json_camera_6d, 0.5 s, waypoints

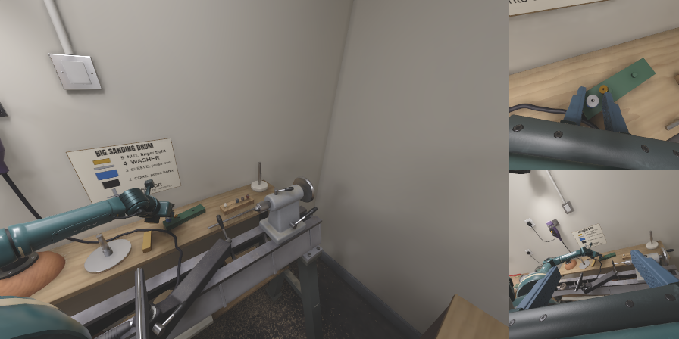R 246 -82 99, -74 -9 66, 67 -15 73, 110. L -346 177 672, -2 41 91, 100 1 2, 27. Base. Head 18 26. Camera 512, 0 -90 -43
{"right": {"position": [0.246, -0.082, 0.099], "rotation": [-0.032, -0.985, -0.171, 0.670, -0.148, 0.727], "gripper": 0.110}, "left": {"position": [-0.346, 0.177, 0.672], "rotation": [0.003, -0.912, 0.411, 1.000, 0.011, 0.017], "gripper": 0.027}, "base": [0.000, 0.000, 0.000], "head": [0.317, 0.448]}

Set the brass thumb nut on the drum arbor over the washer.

{"right": {"position": [0.246, -0.082, 0.099], "rotation": [-0.032, -0.985, -0.171, 0.670, -0.148, 0.727], "gripper": 0.110}, "left": {"position": [-0.344, 0.161, 0.670], "rotation": [-0.274, -0.842, 0.465, 0.956, -0.186, 0.227], "gripper": 0.022}, "base": [0.000, 0.000, 0.000], "head": [0.317, 0.447]}
